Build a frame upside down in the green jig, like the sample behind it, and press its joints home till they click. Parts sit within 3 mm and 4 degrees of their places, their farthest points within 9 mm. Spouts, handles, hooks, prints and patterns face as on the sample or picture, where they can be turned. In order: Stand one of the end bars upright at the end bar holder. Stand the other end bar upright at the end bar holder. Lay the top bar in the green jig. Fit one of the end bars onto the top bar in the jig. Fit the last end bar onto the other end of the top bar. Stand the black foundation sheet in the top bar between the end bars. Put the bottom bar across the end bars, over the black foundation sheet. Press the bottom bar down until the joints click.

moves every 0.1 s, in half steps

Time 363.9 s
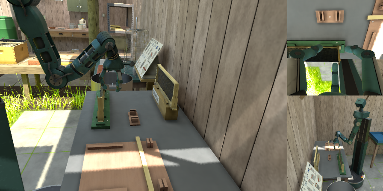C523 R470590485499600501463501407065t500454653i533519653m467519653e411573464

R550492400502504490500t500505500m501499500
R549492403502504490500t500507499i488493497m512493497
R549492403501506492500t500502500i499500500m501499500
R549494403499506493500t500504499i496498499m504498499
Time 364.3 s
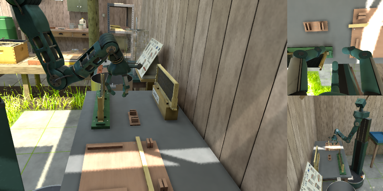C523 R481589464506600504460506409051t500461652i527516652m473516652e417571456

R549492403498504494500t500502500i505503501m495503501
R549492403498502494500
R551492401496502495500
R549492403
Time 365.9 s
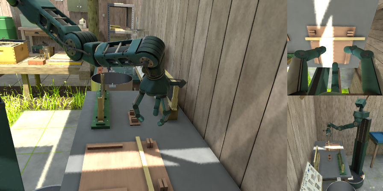C523 R513584400500600500466500406056t500463652i531518652m469518652e452531419

hold
R500500500
R501506502e501508502
R501518502e501518502
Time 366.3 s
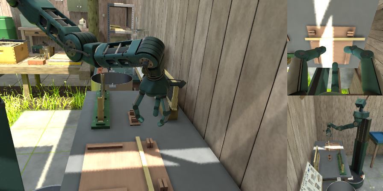C523 R513585400500600500466500406056t500463652i531518652m469518652e452531419

R498530501e500530500
R500538500e500536500
R500548500e500542500
R500552500e500544500
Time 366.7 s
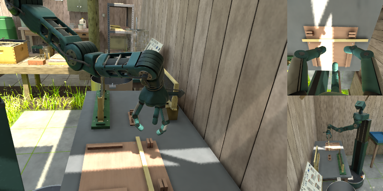C523 R513594400500600500466500406056t500463652i531518652m469518652e451539419

R500546500e500542500
R500540500e500540500
R500536500e500540500
R498538501e500542500
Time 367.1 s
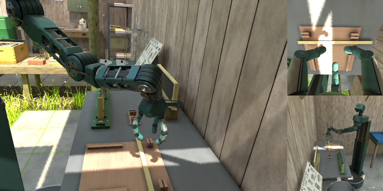C523 R513603400500600500466500406056t500463652i531518652m469518652e451548419

R500540500e500540500
R500542500e500540500
R500538500e500540500
R500538500e500540500
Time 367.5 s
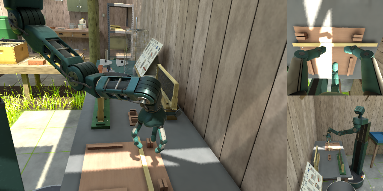C523 R513612400500600500466500406056t500463652i531518652m469518652e451557419

R500540500e501540502
R500542500e501540502
R500538500e501540502
R500538500e500542500
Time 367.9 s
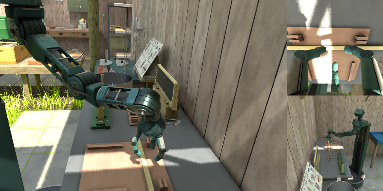C523 R513621400500600500466500406056t500463652i531518652m469518652e451565419

R500536500e500542500
R498530501e501540502
R500518500e501526502
hold
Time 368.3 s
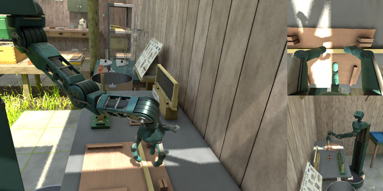C523 R513626400500600500466500406056t500463652i531518652m469518652e451573419

hold
R498500501
hold
hold
R500508500t500503500i497498500m503498500
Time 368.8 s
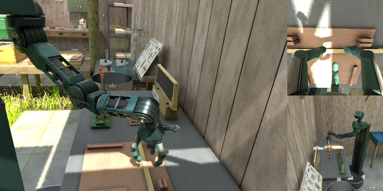C523 R513626400500600500466500406056t500463652i531518652m469518652e451573419

R498516501t500504500i496498500m504498500
R498530501498500501500i496498500m504498500
R498542501t500504500i496498500m504498500
R498542501t500504500i496498500m504498500
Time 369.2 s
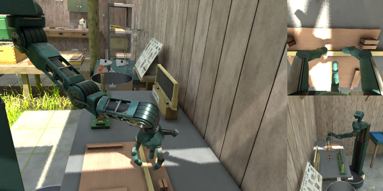C523 R513632400500600500466500406047t500468652i527516652m473516652e451574420

R500534500t500504500i496498500m504498500
R500522500t500504500i496498500m504498500
R500510500t500504500i496498500m504498500
R500504500t500504500i496498500m504498500
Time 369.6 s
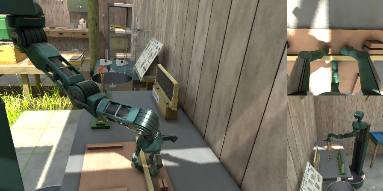C523 R513637400500600499466499406037t500473652i523513652m477513652e451574420

Rt500504500i496498500m504498500
Rt500504500i496498500m504498500
Rt500504500i496498500m504498500
Rt500504500i496498500m504498500
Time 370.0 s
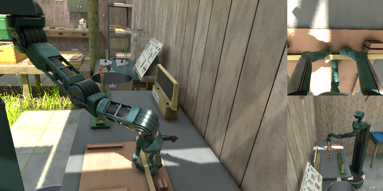C523 R513637400500600499466499406028t500478652i519511652m480511652e452573419

Rt500504500i496498500m504498500
Rt500504500i496498500m499500500
Rt500499500i495497500
Ri495497500
Ri495497500
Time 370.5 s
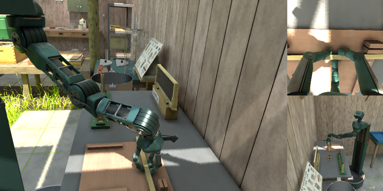C523 R513637400500600499466499406024t500480652i516509653m480512653e452573419

R497506503i495497500
Ri494497499
Ri494496499
Ri494496499
R495502504i494497499
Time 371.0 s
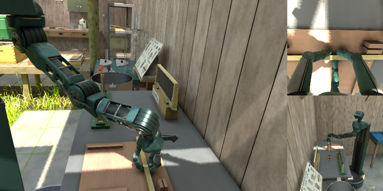C523 R513636400501600499466499406023t500479652i512507653m478512653e452574419

R495490504i494496499e500484500
R497474503i496498498m503498499e502464499
R500458500t500512495i483490489m518490492e502452499
R498448501t500522488i471483476m530482481e500454500
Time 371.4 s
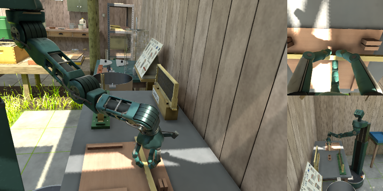C523 R513631400500600500466499406019t500481651i508505653m478512653e451568420

R500440500t500526484i466480468m537479473e500454500
R500446500t500516490i468481470e500456500
R500456500t500511493e500456500
R498456501e500456500
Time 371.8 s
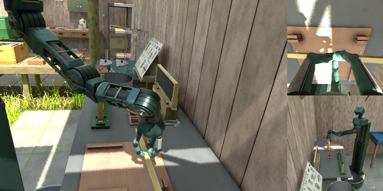C523 R513621400500600500466499406008t500495645i506503651m479512653e451558420

R498456501e500456500
R500454500e502454499
R500456500e502454499
R500458500e502456499
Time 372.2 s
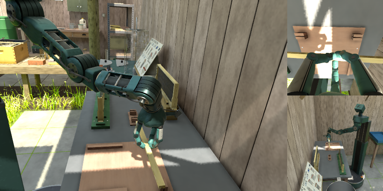C523 R513610400500600500466500406008t500495645i506503651m479512653e451548420

R500466500e500456500
R500476500e502460499
hold
hold
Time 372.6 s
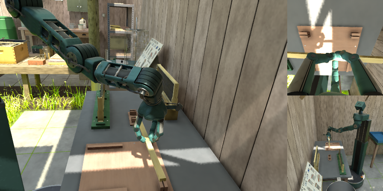C523 R513605400500600500466500406008t500495645i506503651m479512653e452541419

hold
hold
R500498503
R497496513
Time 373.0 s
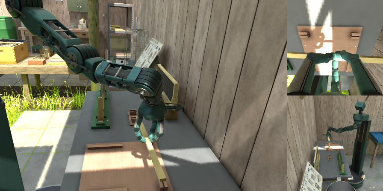C523 R513605400500600500466500406008t500495645i506503651m479512653e451541420

R492492525502500499500
R484486547503502497500
R478482567
R472480585502502496500
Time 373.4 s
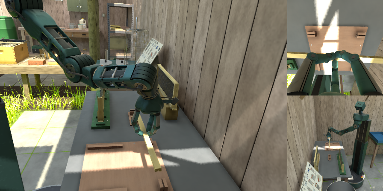C523 R510603407501600501465501406008t500495645i506503651m479512653e446553426

R468476596502502493500
R464476602503502495500
R463476600503502495500
R462478599505502493500
